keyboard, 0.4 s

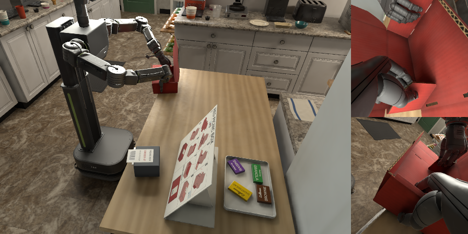R -71 847 1322, -7 100 0, -6 0 100, 21, tips 13 23 104, 17 54 105, 4 60 106, -11 54 102, -23 53 92. L -37 825 1535, 37 91 19, -47 1 88, 0, tips 12 -32 104, 19 -43 104, 4 -42 105, -9 -36 47, -18 -35 42. Base. Camera 1757, 2 63 77, 100 -3 0

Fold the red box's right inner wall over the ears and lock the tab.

R> a1 r1 s1 i1 q1 x21 thumb 2 19 -6 index -1 -11 -4 middle 0 -6 -2 ring 0 -1 -1 little 0 -1 0 L> middle 0 2 -2
